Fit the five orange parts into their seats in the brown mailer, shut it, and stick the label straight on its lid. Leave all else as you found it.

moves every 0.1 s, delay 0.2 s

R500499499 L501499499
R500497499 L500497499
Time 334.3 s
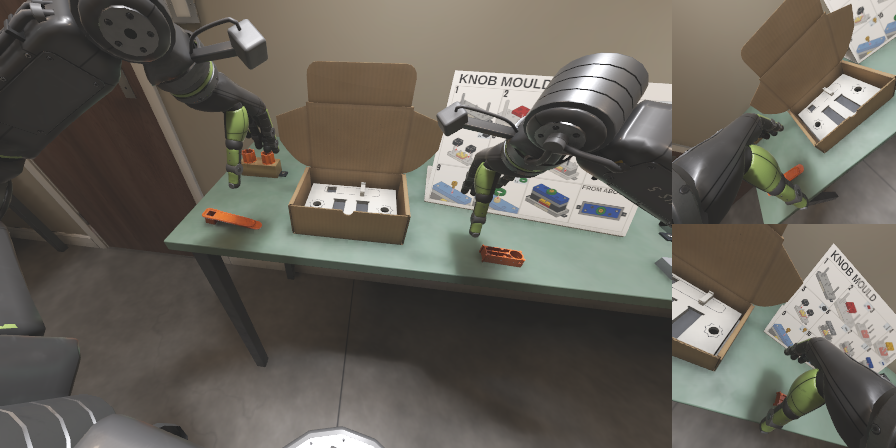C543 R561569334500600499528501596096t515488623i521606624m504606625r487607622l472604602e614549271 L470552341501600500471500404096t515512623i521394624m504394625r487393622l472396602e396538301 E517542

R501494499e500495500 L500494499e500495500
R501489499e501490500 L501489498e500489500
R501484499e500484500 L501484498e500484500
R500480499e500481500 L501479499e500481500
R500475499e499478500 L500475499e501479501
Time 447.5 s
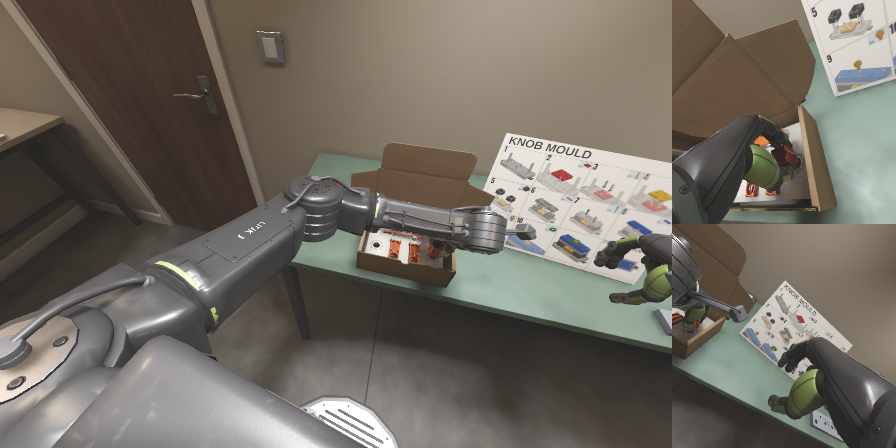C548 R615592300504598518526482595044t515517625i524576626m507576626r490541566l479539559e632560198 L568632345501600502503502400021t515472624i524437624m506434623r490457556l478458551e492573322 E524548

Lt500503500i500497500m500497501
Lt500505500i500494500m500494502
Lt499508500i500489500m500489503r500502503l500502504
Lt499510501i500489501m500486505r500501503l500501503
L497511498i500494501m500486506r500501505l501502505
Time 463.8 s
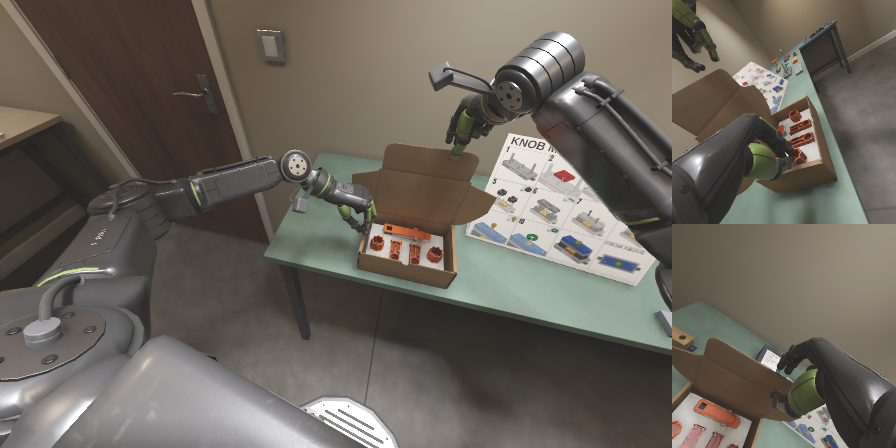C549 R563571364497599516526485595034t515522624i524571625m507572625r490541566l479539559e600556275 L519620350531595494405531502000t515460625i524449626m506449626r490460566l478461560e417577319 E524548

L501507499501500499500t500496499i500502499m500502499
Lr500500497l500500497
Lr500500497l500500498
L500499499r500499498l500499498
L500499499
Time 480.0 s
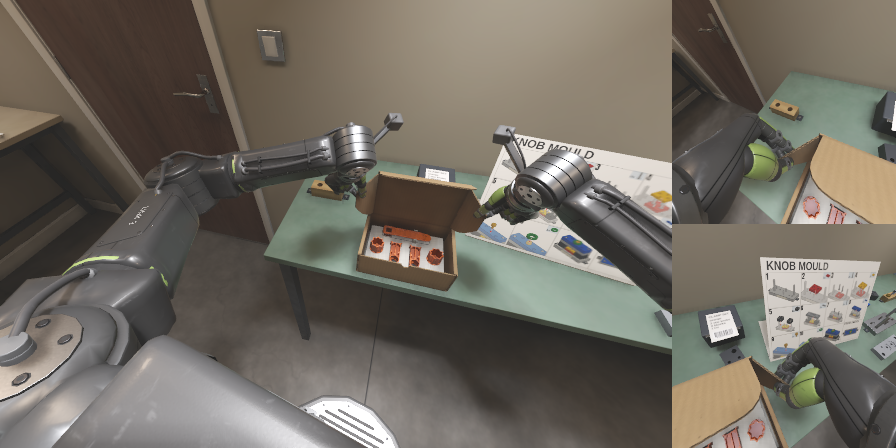C549 R584604348469590530589516544000t515537624i523552625m506550625r490542556l478542551e616571258 L518604365541590512557485419000t515461625i524448626m506447625r490457556l478458551e437570329 E524548

R478508493505506503500 L515508484504494495500m500501499
R481512491508501499500t498511496m500498498e500511495 L511511483507499497500
R485516487511498498500e505512487 L505515483510501497500t498487495i497512496m500501499
R488519485513498497500t495511496m500499499 L502518482513502497500
R489521485514497497500 L500521483514502497500
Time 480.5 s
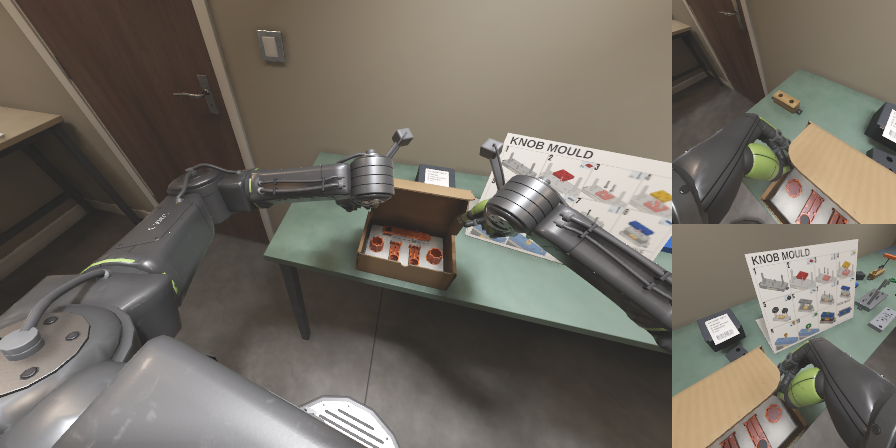C549 R576607344471585545593514533001t520535625i524556627m506547623r490543556l478542551e614576258 L523607357547585525567485427001t519463625i525444627m506450623r490457556l478458551e444575330 E524548

R490523487514497497500 L500522485515502496500
R491524488514497497500 L500523486515503496500
R492524489515497497500t494512496 L500523487515503496500
R492524490516497496500 L500524488516503496500t496485495i497512496e496526486
R493524491516497496500 L500524489516503496500e496531482
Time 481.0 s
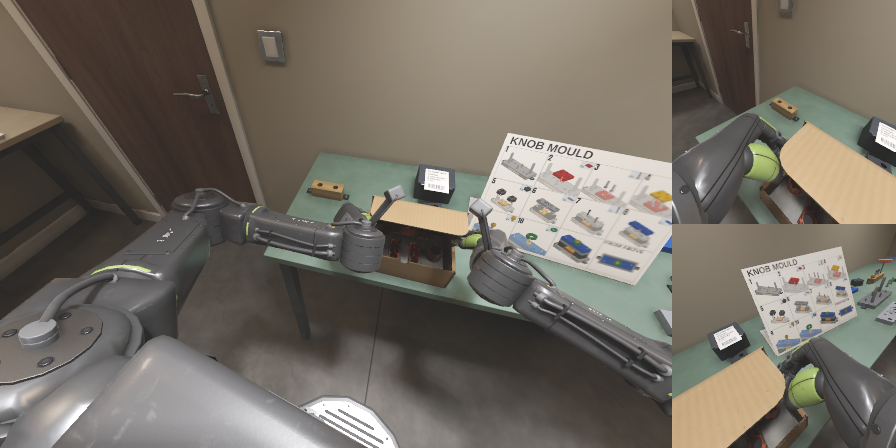C549 R574616337477571567594498534002t518534625i524556627m506547623r490543556l478542551e617586247 L522617350552571548566502425001t519464625i525444627m506451622r490457556l478458551e441584326 E524548

R493524493516497496500 L500524491516502496500e496530481
R494523494515497496500t496509497i498492497 L500522493515502497500t497489496i498509497e497526481
R494515497509497497500t499503499i499497499m500499500 L501514495510503498500t499496499i500503499e498516488
R494507499t500499500i500501500m500501500 L502506497t500501500i500499500m500499500
Rt500497500i500503500m500503500 Lt500503500i499497500m500496500
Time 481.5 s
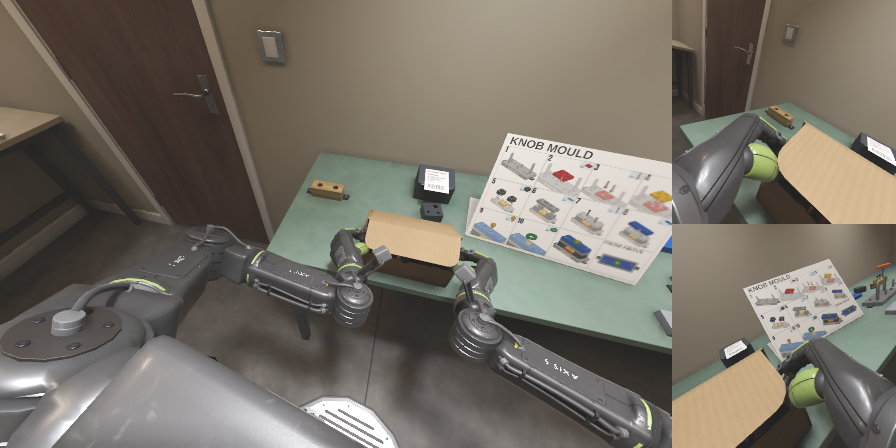C549 R574627334481550585593481532003t517534625i524556627m506548623r490543556l478542551e615598237 L520628347556551565567519428002t518464625i525444627m506451622r490457556l478458551e439599317 E524548

Rt500495500i500505500m500505500 Lt500505500i500496500m500494501
Rt498491499i500513499m500517501r500498503l500499504 Lt498511499i500485499m500485502r500501504l501502503
Rt498495500i499510498m500519502r500497504l500499503 Lt498506499i499490497m500483503r500501503l500501503
Rt498500500i499506497m500519502r500498506l501498506 Lt497502499i498493496m500482503r500502507l501502506
Ri499500498m500512501l500499503 Li499501497m500488502r500501504l500501503
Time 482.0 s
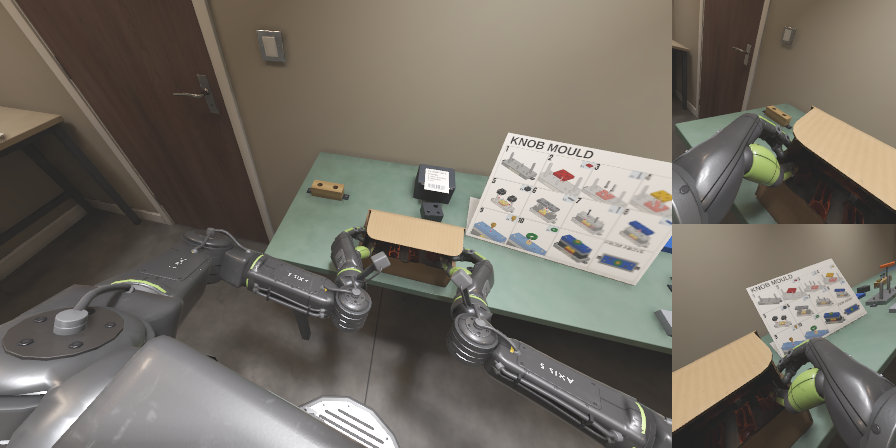C549 R572627334480549585592480533021t517527624i524567627m506557623r490542558l478541553e614599236 L521628347558549565565519427020t518473625i525432627m506443623r490458558l478459552e439600316 E524548

Ri500497500m500500501l500500503 Li500504500m500498501
Rt499501500i500496501m500495501r500500502l500500502 Li500505501m500505500r500500502l500500502
Rm500494500r500500502 Lt500499500
Rm500496500r500500502 Li500502501m500504500r500500502
Rr500500502l501500501 L500499499r500500502l501500501
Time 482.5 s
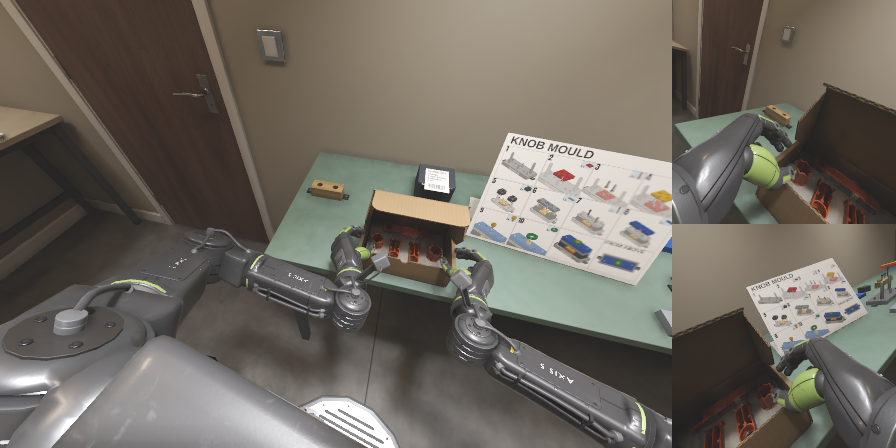C549 R572628334480550584592480534024t515528625i524567625m506568626r490540564l478540558e614599236 L521628346558550565565520427025t515472624i523433625m506432626r490460563l478460557e439600316 E524548

R500498498 L499498498l501500501
R502495492 L493495493e494504495
R504491485 L487491488r500500501l500500501e487507490
R505488481 L483487484e482510486
R506487479 L482484482500500500500t500506500i500494500m500494500e481511483
R510486476 L483479482498502503500t500518500i500482500m500482500e481508485
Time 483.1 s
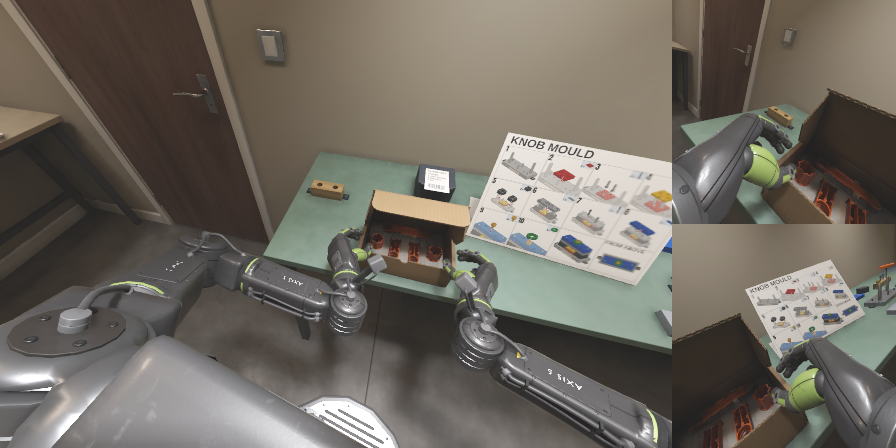C549 R573626331480550584592480534022t515528625i523566625m506565626r490540566l479539559e616598233 L518626344558550565565520427022t515472624i524434626m506434626r490460566l479460559e436602313 E524548

R516485477 L487472485496505506500t500529500i500472500m500472500e484503490
R528490488 L497464494492510512500t500525500i500475500m500475500e493493503
R540495501 L508457503489514516500i500486499e505480519
R546498508 L515452508487517519500e516469532
R546499509 L519450508486519521500t500502500e525461537
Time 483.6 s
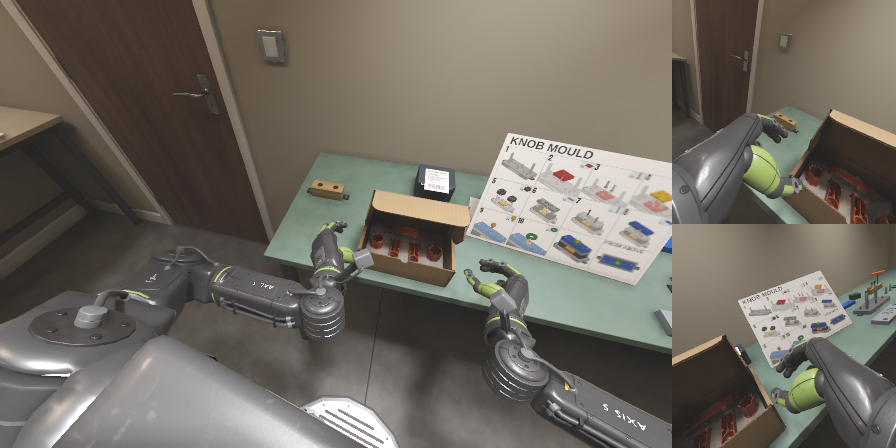C549 R582620321480550584592480534022t515528625i523566625m506565626r490540566l479539559e624591223 L512613336557560556557520420075t515498625i524407626m506408626r490460566l478460559e428604309 E524548

R539499508 L522449507485520522500e532454537
R530498505 L525450508485520522500e535445534
R516498502 L531457509485521522500e534436529
R504498500 L536467510485521521500e533434521
L542481513486520521500e539440512
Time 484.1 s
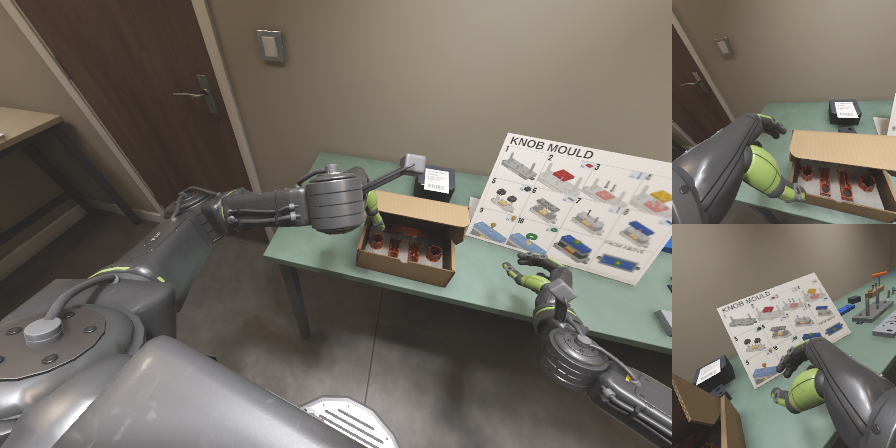C549 R604620325480550584592480534022t515528625i523566625m506565626r490540566l479539559e629581215 L522588340541589519519512403086t515504625i524403625m506402626r490460566l478460559e441581327 E524548

Re500500500 L546494515486519520500e545450504
Re500500501 L544503515488516518500e547467498
L536510515491513514500e543484494
L522519514495508508500
L509523512498503503500
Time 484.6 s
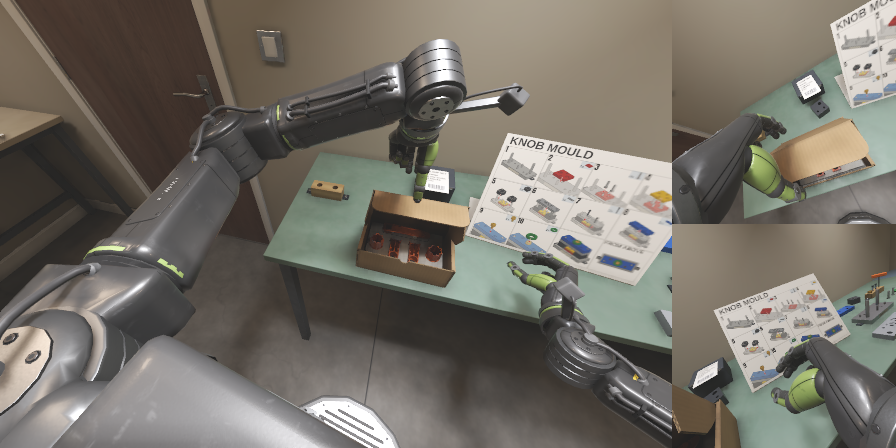C549 R605619325480550584592480534022t515528625i523566625m506565626r490540566l479539559e629581215 L544580347504599485483486402086t515504625i524403625m506402626r490460566l478460559e464552333 E524548

L501518508
L499508504
L499503501
hold
hold
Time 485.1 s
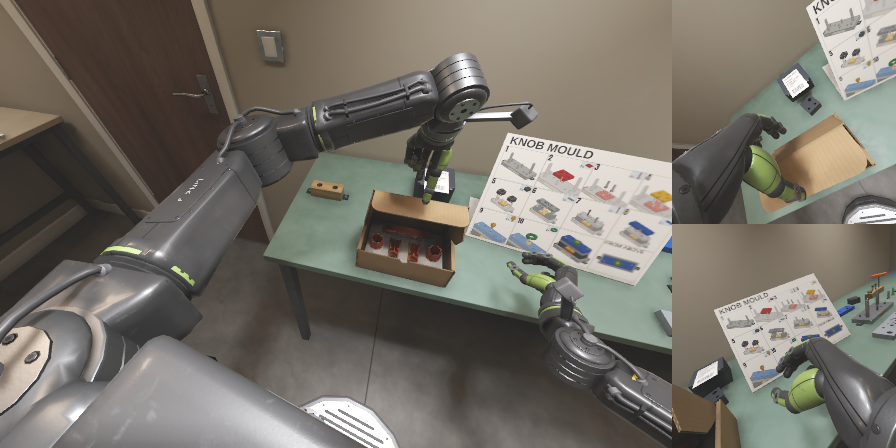C549 R605619325480550584592480534022t515528625i523566625m506565626r490540566l479539559e629581215 L550587352495598480477479405086t515504625i524403625m506402626r490460566l478460559e471553331 E524548

hold
hold
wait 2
R498499500
R497499501 L497500500
hold
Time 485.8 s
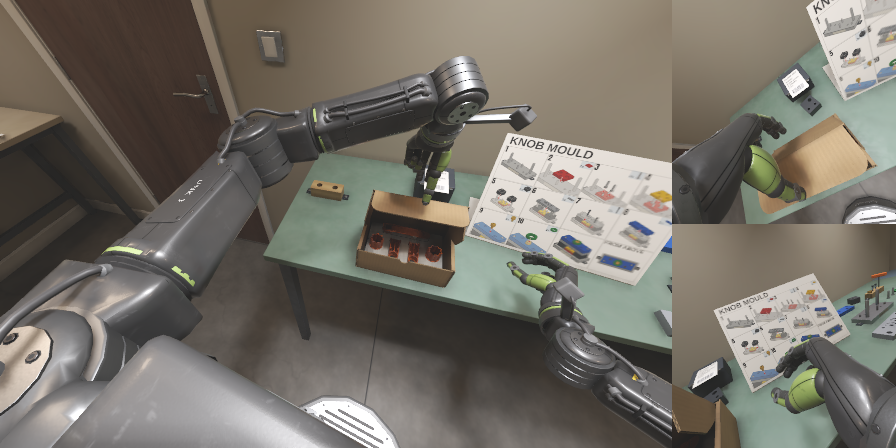C549 R605620325480550584592480534022t515528625i523566625m506565626r490540566l479539559e629581215 L550588352495598480477480405086t515504625i524403625m506402626r490460566l478460559e471554331 E524548

hold
hold
R498497499497498495500t500497500i500503500m500503500
R498496500493496489500
R498494501489494483500i500502500
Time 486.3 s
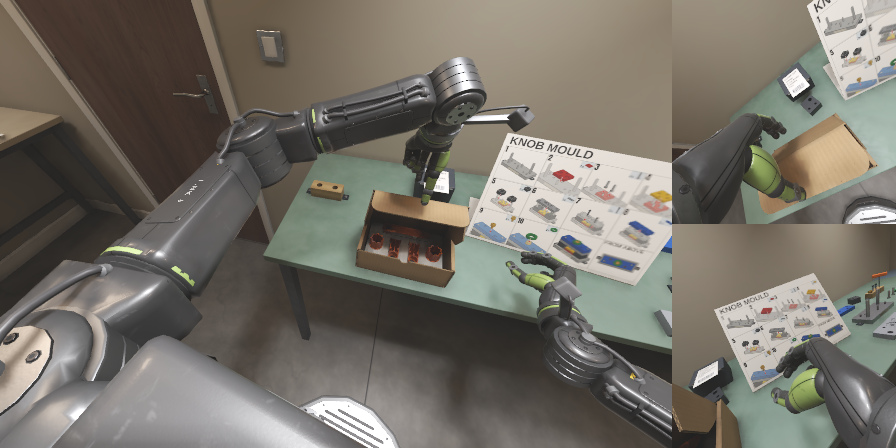C549 R604620326480550584592480534022t515528625i523566625m506565626r490540566l479539559e628581215 L549589352495598480477480405086t515504625i524403625m506402626r490460566l478460559e471554331 E524548

R498494501485493479500
R497493501483492476500e504484513
R497493501483491475500e504483514
R497493502483490475500e503484514
R496494502482489475500
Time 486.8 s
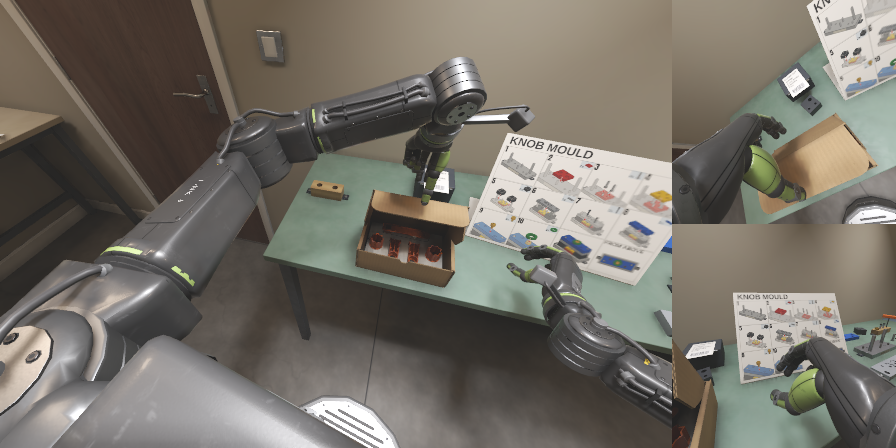C549 R604618326491572569578462550028t515525625i523568625m506568626r490540566l479539559e630575219 L549588352495598480477480405086t515504625i524403625m506402626r490460566l478460559e471554331 E524548

R496494501482489475500
R497495501482488476500
R497495501482487476500
R497494501483487477500e499482517
R496495501483486477500
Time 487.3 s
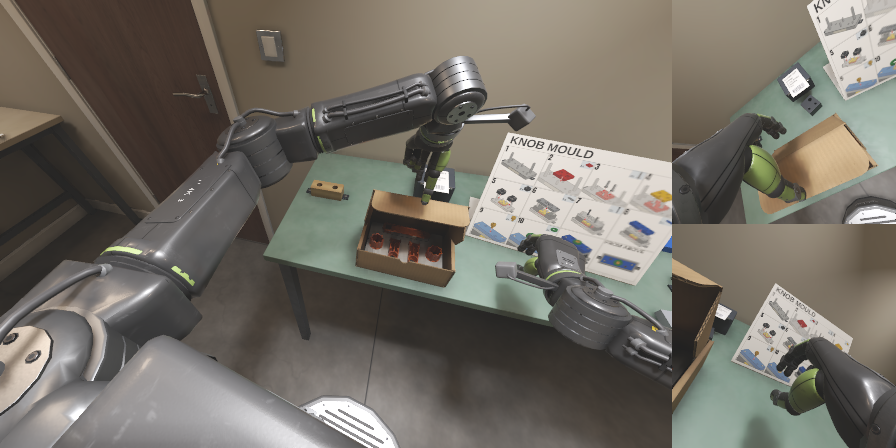C549 R604616326517589542543454578028t515525625i523568625m506568626r490540566l479539559e631567226 L549588352495598480477480405086t515504625i524403625m506402626r490460566l478460559e471554331 E524548

R496496501482485477500 L498500499
R496497501482484478500 L499506499500501500500
R497496500483484479500 L499513499500502500500
R497496500483483479500e496481515 L499517499500503500500m500501499
R497497500483483479500 L499518499i500501500m500499499
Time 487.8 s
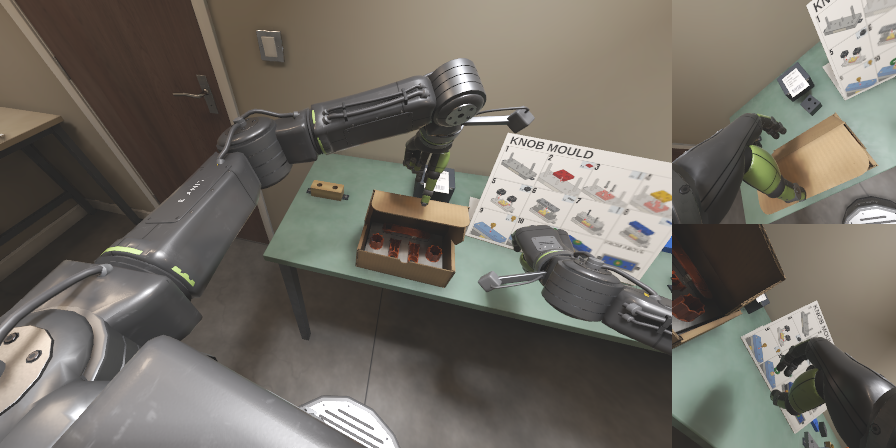C549 R604615326544587524506471595028t515525625i523568625m506568626r490540566l479539559e630559235 L549589352495598480477480405086t515504625i524403625m506402626r490460566l478460559e471554331 E524548

R497497500483482480500 L498517498500501500500t500494501i500504501m500502500r500500499
R497497499483481480500 L497517497t500496500i500503500m500504500r501500500
R498497498483481480500 L497517496t500495500i500503500r500500499
R498498498484481481500e494482511 L498516496t500488501i500505500m500506500r500500497l501500498
R498497498484480482500 L498515497503500500500t500480501i499510501m500510500
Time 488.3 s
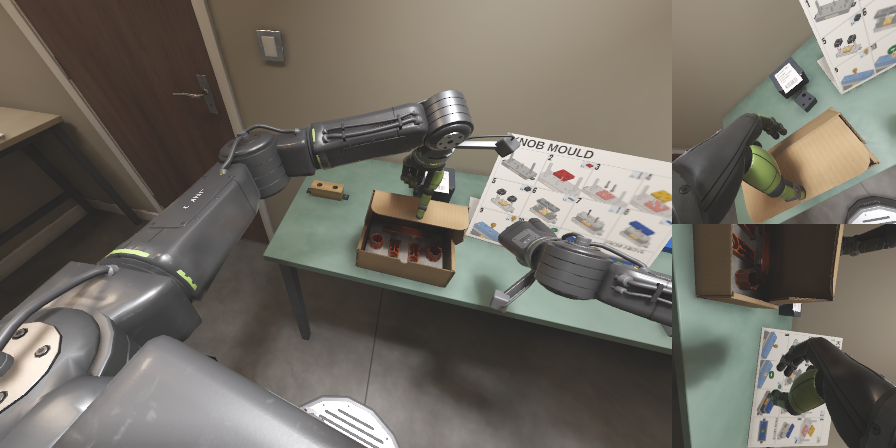C549 R604613326571568518466511593028t515525625i523568625m506568626r490540566l479539559e627549242 L550599351494598480473479406081t515501625i524406626m506404625r490460566l478460559e470560331 E524548

R498497498484479482500 L498512498506500498500t500483500r500500497l501499497
R498497498484478482500 L498510497509500497500t500493500i500504500m500504500r500500497
R499497498485478483500 L498510497510500497500t500501499i500502499l500500498
R500497497485478483500 L497510496510500497500t500499499i501503499m500502500r500499498l500500498
R500497497485477483500e498492500 L497509494510500497500t500497499r500499499l500500499
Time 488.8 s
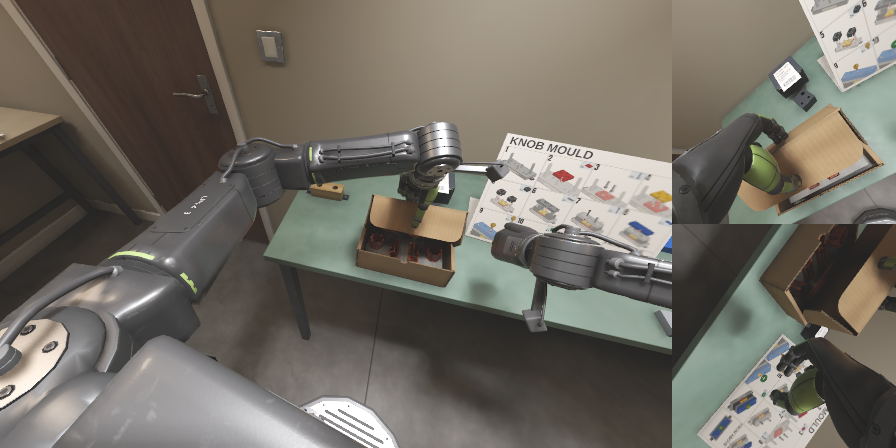C549 R604611325582548531445552565028t515525625i523568625m506568626r490540566l479539559e624540247 L549607350497599488473488405059t515489625i523415626m506415625r490460562l479460556e467565331 E524548

R500497497486476484500e502500496 L497508493510500497500t500494500i500503500m500504500r500499500e496504500
R500496497486476485500e503502495 L497508493510499497500t500493500i500504500m500504500r500500501l500500501
R501496497487475485500e503501494 L497507494510499497500i500504500
R501497497487475486500e503499493 L497509493510500498500t501493500i500504500m500504500
R502496497487475486500 L497509493510500498500i500504500
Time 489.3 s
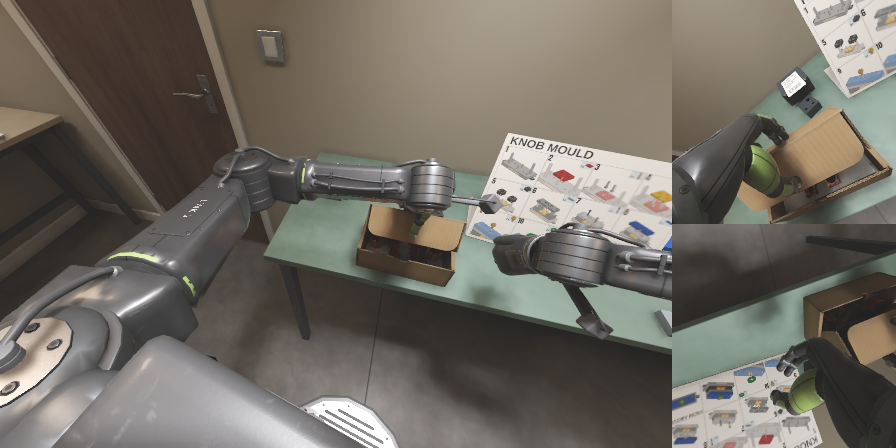C549 R604609325575535556446581522028t515525625i523568625m506568626r490540566l479539559e624537246 L549612348502600507473507404057t515490625i524418625m506417625r490459561l478460555e464568331 E524548

R502495498487474486500e503497492 L497509493510500497500t501493500
R501495498488474486500e503500492 L497511492511500497500t501493499
R502496498489476487500e504503492 L496514491513500497500
R501496499491481490500e503500494 L496517491515500496500
R501497499493487493500e500499499 L497517492515500496500
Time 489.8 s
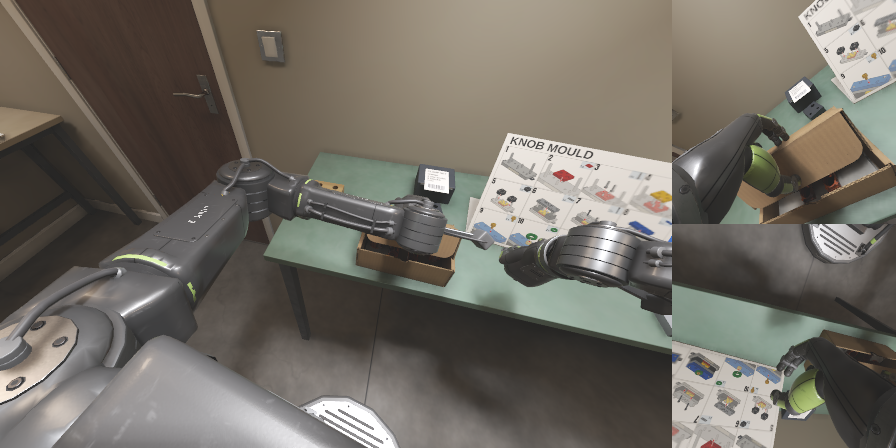C549 R605608325551534579469593480028t515525625i523568625m506568626r490540566l479539559e626535241 L548616345507596525474526407054t515488625i524419625m506419625r490459561l478460556e464572330 E524548

R500498500497493496500 L498511495510500497500
L499505498
Lt501493500i499506500m500505499
hold
hold
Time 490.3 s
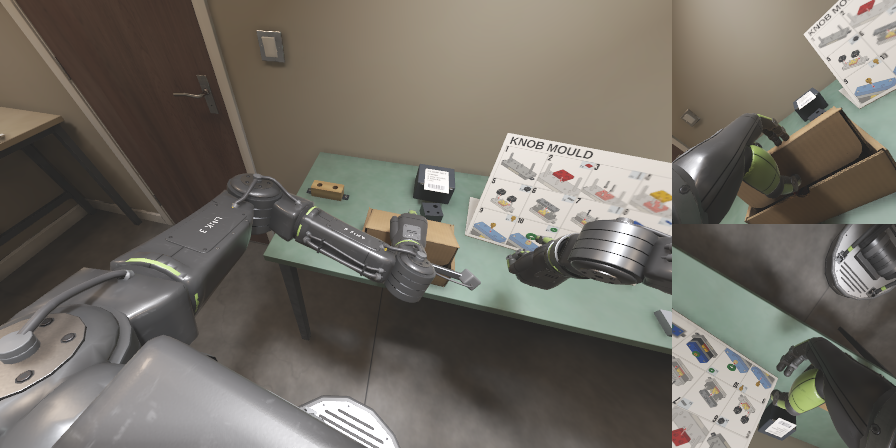C549 R605607325537537585485593466028t515525625i523568625m506568626r490540566l479539559e627536239 L547622342512589544476546414053t515487624i524419625m506419625r490459561l478460556e465578329 E524548

L499499499494500502500t500496500i500502500m500502500
L498499497488501503500t500499500i500499500m500499500
L498499497488501503500t500502500i500497500m500497500
L498500496491501503500i500499500m500499500
L498501496492501502500t500503500i500498500m500499500
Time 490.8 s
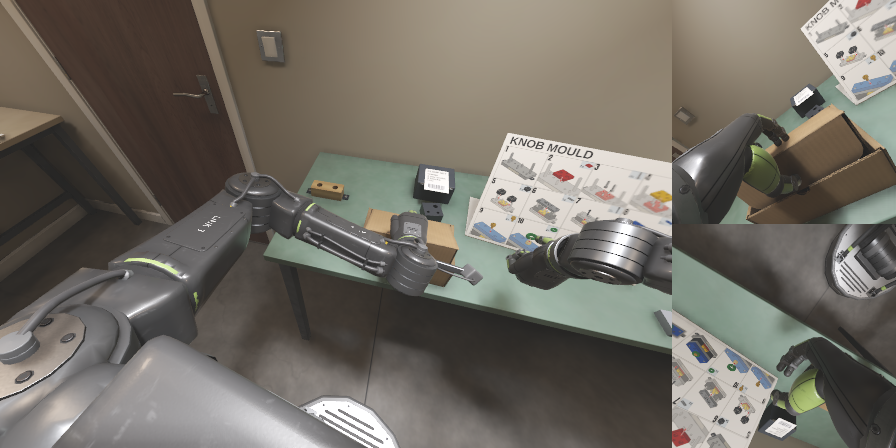C549 R605607325537537585485593466028t515525625i523568625m506568626r490540566l479539559e627536239 L547622342510592537474538411054t515488625i524419626m506418625r490459561l478460556e464577329 E524548

L498501495493501501500i501500500
L497501495494500502500t500507500i500494500m500494500r500500502l500500501
L498502495494500502500t500507500i500493500m501494500l500501502e501497501
L498504495493500502500t500507500i500492499m500493500r500501503l501501503
L497507495491500503500i500495499m501495500r500500502
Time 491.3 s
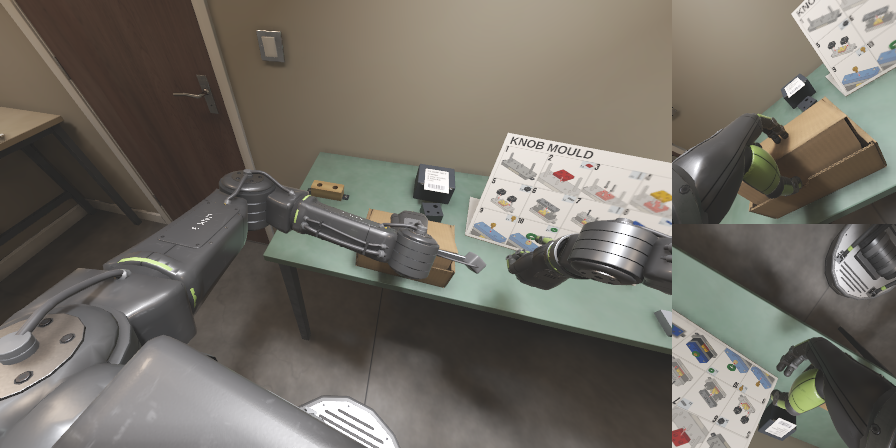C549 R605607325537537585485593466028t515525625i523568625m506568626r490540566l479539559e627536239 L546622339507597524472525407064t515492625i524413626m506412625r490459562l478460556e463576329 E524548

L497510496490500503500r500500502
L498512497491500503500r500500502l500500501
L498511498i500501501m500501501
L498508498i500502501m500502501
L498507499499500500500i500503501
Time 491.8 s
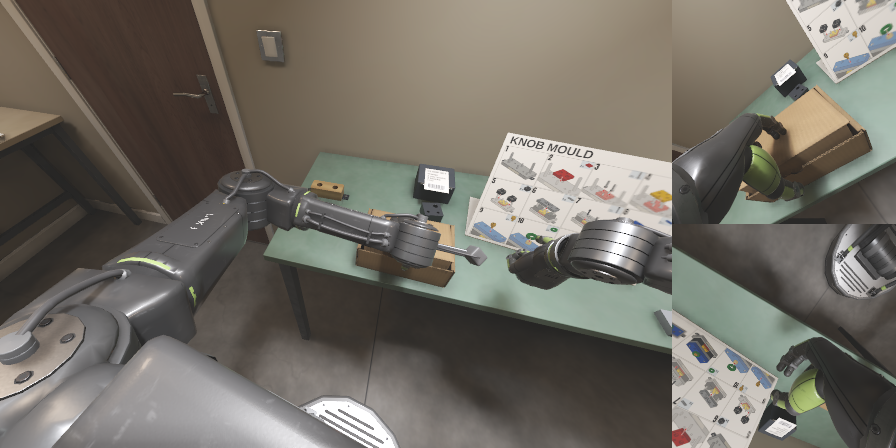C549 R605607325537537585485593466028t515525625i523568625m506568626r490540566l479539559e627536239 L545625337504599511472512405079t515499625i524405625m507404625r490459565l479461559e463576329 E524548

L499507499i500502500m500503501
L499506499m500504501
L499506499
Lm500505500
hold
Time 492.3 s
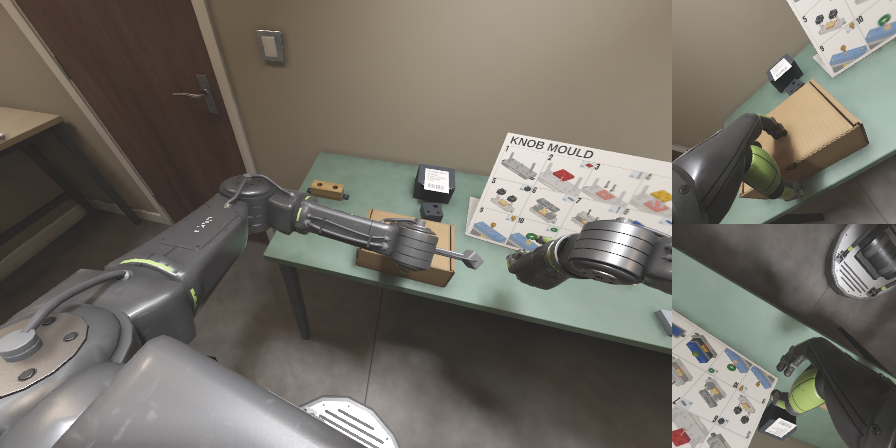C549 R605607325537537585485593466028t515525625i523568625m506568626r490540566l479539559e627535239 L545629337503600509472509405078t515499625i524408626m507404626r490460566l479461559e462578329 E524548

Lm500505500
Lm500506500
L498501498t500496500i500505500m500507500
L498489498m500506501
L498476498t500496500i500505500e501486504
L499465499t500496500i500505500m500505500e502479506
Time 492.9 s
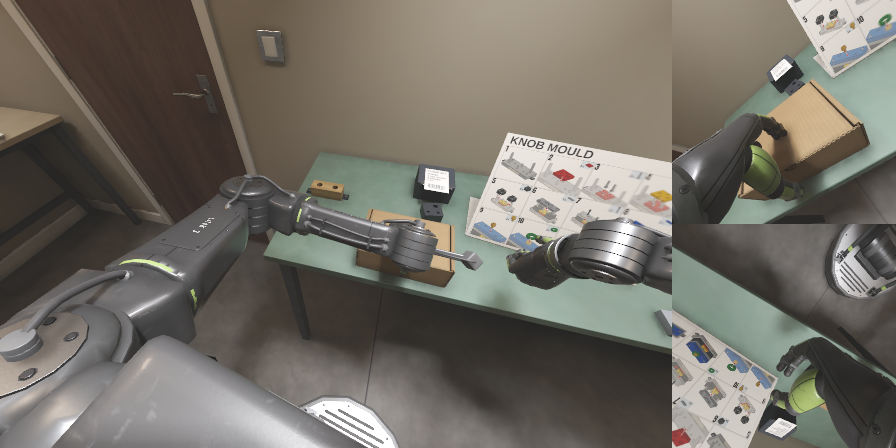C549 R605607325537537585485593466028t515525625i523568625m506568626r490540566l479539559e627536239 L545630337503600509472510405076t515498625i524409625m507406625r490460566l479461559e462578329 E524548

L499465499t500496500i500505500m500505500
L499478499t500496500i500505500m500505500
Lt500496500i500505500m500505500
Lt500496500i500505500m500505500
Lt500496500i500505500m500505500
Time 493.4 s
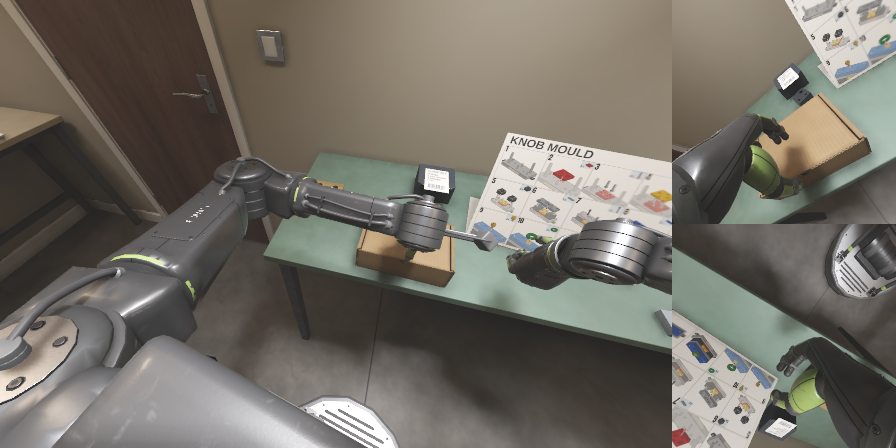C549 R605607325537537585485593466028t515525625i523568625m506568626r490540566l479539559e627536239 L545616336503600508472509405060t515492625i524417625m506416625r490460566l479461559e463571331 E524548

Lt500496500i500505500m500505500
Lt500496500i500505500m500505500
Lt500496500i500505500m500505500 E498499
Lt500496500i500505500m500505500 E482495
Lt500496500i500505500m500505500 E453488
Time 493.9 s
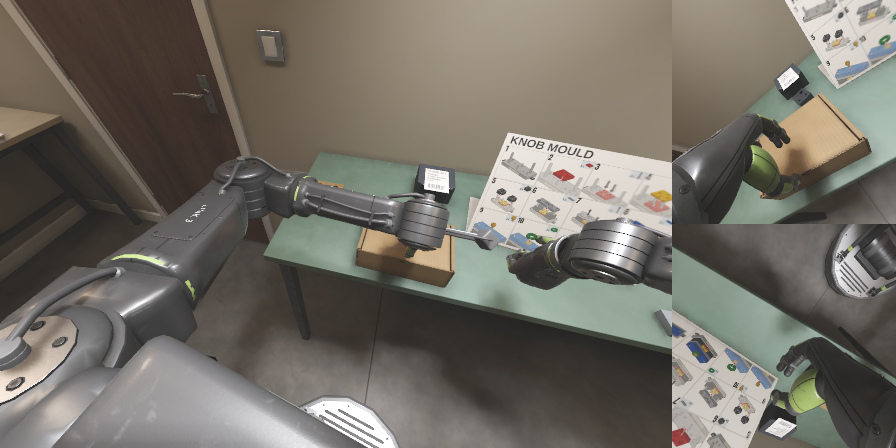C549 R605607325537537585485593466028t515525625i523568625m506568626r490540566l479539559e627535239 L545616336502600508472509405046t515486625i524425625m506424625r490460566l479461559e463571331 E524548

Lt500495500i500505500m500505500 E422481
Lt500495500i500505500m500505500 E405477
Lt500495500i500505500m500505500 E408478
R499498499500499499500 Lt500495500i500506500m500506500 E433484
Lt500495500i500506500m500506500
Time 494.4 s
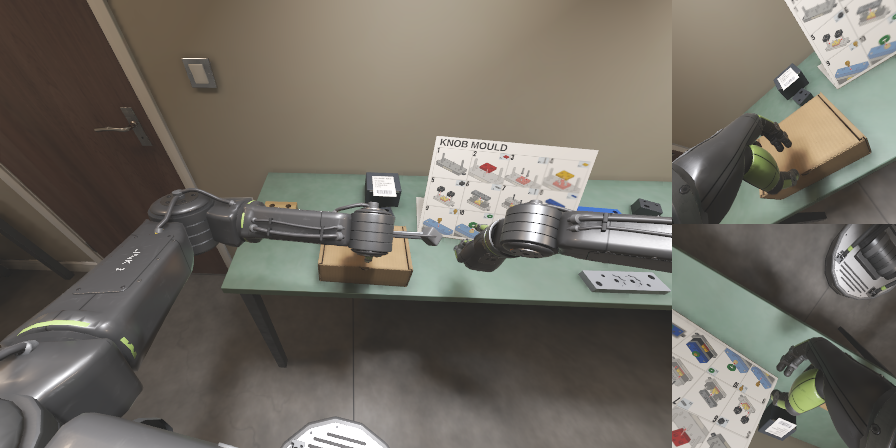C545 R575608348513537592495593463028t515525625i523568625m506568626r490540566l479539559e619537271 L515617343500600509498509400032t515479625i524433626m506431626r490460566l479461559e437572315 E508544

R499499498500500500500 Lt500495500i500506500m500506500
Lt500495500i500506500m500506500
R499499499 Lt500494500i500506500m500506500
Lt500494500i500506500m500506500
Lt500494500i500506500m500506500
